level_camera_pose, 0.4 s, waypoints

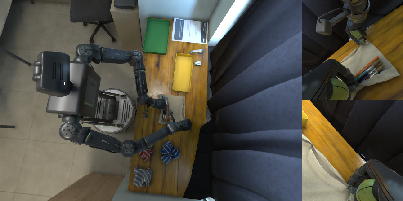R 247 1146 59, 11 99 3, 96 -12 24, 0, tips 16 44 122, 21 57 125, 4 53 124, -13 51 122, -28 54 109. L 77 1127 163, 14 99 -3, -98 15 11, 0, tips 15 -47 121, 21 -54 125, 4 -54 125, -13 -50 122, -28 -52 109. Base. Camera 1922, 0 98 20, 100 0 0
R562786265511599503596488524000t500500500i500500500m500500500r500500500l500500500 L519782291514599497402515511000t500500500i500500500m500500500r500500500l500500500 B500500500

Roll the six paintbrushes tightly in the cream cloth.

Rt501514494i499489496m500498498r500501500 L523780291512599497402512515000t502488495i499509496m501504498
